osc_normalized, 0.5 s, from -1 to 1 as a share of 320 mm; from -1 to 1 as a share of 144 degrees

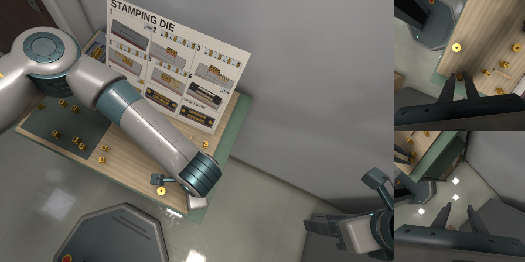R 511 -475 205, 0 1 -100, 61 -79 0, 50. L 456 -167 43, 0 0 -100, 79 61 0, 26. Base. Camera 381 -155 717, 35 7 -94, 46 -88 10

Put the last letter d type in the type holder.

[0.000, 0.000, 0.000, 0.000, 0.000, 0.000, 0.22, 0.000, 0.002, 0.009, 0.001, 0.001, 0.000, 1.00, 0.000, 0.000, 0.000]
